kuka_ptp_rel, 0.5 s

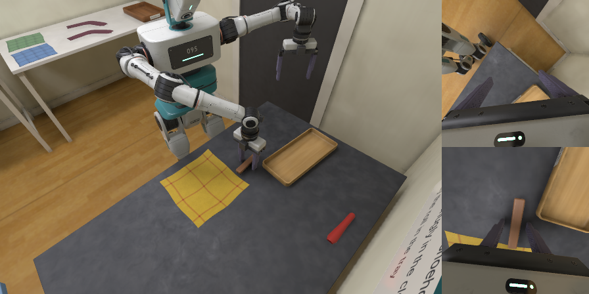R joints 95 -5 -123 55 -65 67 -51, 537 20 17, 0 0 -100, 97 25 0, 60. L joints 126 78 -108 112 104 -103 3, 373 390 228, 0 0 -100, 52 85 0, 128. Torso joints 344. Base. Camera 1041 -391 836, -59 33 -74, 53 85 -5

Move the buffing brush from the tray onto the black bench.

R: PTP_REL {A1 0.06, A2 0.03, A3 0.06, A4 0.06, A5 -0.01, A6 0.03, A7 0.02}
R: GRIP(0.0)
